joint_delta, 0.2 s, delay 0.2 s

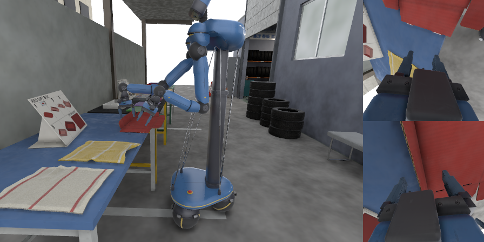R joints -21 40 55 3 -101 114, 598 -4 860, -11 0 -99, -99 4 11, 94. L joints 19 -15 131 10 -88 -108, 424 292 899, 50 -1 -87, -87 2 -50, 52. Torso joints 681. Base. Camera 195 1505 1232, -2 -97 -26, -100 1 3

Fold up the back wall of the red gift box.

R500474591494442428500 L467445533491538522500 B500500500
